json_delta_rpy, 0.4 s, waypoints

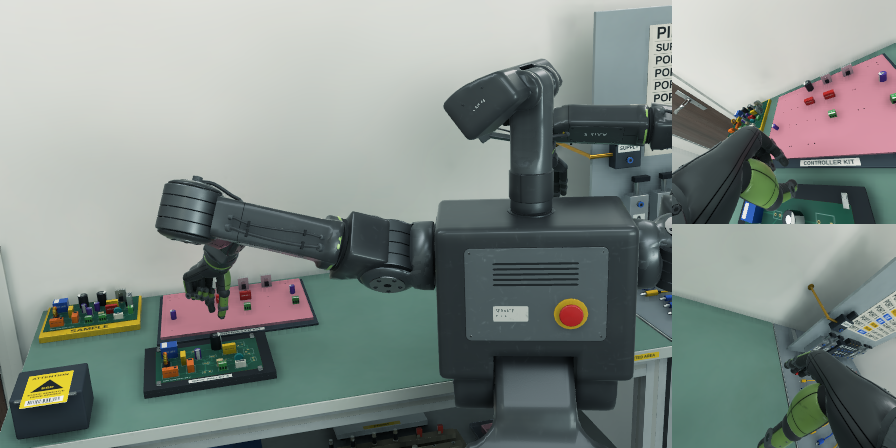R 459 -38 1053, 0 0 -100, 97 -26 0, 96, tips 15 -12 123, 21 106 124, 4 106 125, -13 107 122, -28 104 102. L 308 609 897, 3 2 -100, -67 -74 -4, 11, tips 15 -28 124, 15 -65 125, 7 -44 74, -9 -40 66, -21 -39 60. Base. Camera -1204 83 1559, 94 17 -30, 15 -99 -7

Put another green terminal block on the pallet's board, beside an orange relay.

{"right": {"position": {"x": 0.9, "y": -0.3, "z": -0.4}, "rotation": {"roll": 0.1, "pitch": 0.1, "yaw": 0.0}}, "left": {"position": {"x": 148.2, "y": -21.5, "z": -16.7}, "rotation": {"roll": -1.7, "pitch": 1.9, "yaw": -29.0}, "thumb": {"thumb_x": 0.1, "thumb_y": -0.4, "thumb_z": 0.0}, "index": {"index_x": -0.4, "index_y": 0.0, "index_z": 0.4}, "middle": {"middle_x": 0.0, "middle_y": -0.1, "middle_z": 0.1}, "ring": {"ring_x": 0.0, "ring_y": 0.1, "ring_z": -0.1}, "little": {"little_x": 0.2, "little_y": 0.0, "little_z": 0.2}}}
